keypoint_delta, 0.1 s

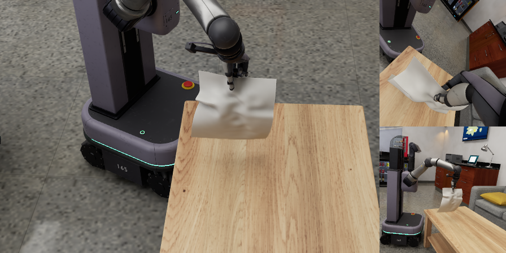R 60 981 1245, -6 98 -19, 43 19 88, 0, tips 11 34 105, 14 44 106, 5 37 58, -9 35 51. Camera 1699, -3 67 74, 100 5 0

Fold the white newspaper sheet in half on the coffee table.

R482498487513500497507500509t502506498i501494498m500500500r500500500
